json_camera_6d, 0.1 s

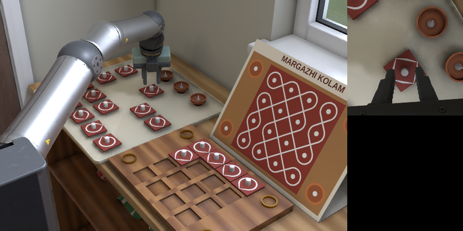R -69 -112 1587, -2 64 77, 99 -6 8, 31. Camera 851, 0 -83 -56
{"arm": {"position": [-0.069, -0.112, 1.587], "rotation": [-0.103, -0.764, 0.637, 0.994, -0.064, 0.084], "gripper": 0.031}}

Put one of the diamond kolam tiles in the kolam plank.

{"arm": {"position": [-0.069, -0.097, 1.597], "rotation": [-0.103, -0.764, 0.636, 0.994, -0.064, 0.084], "gripper": 0.031}}
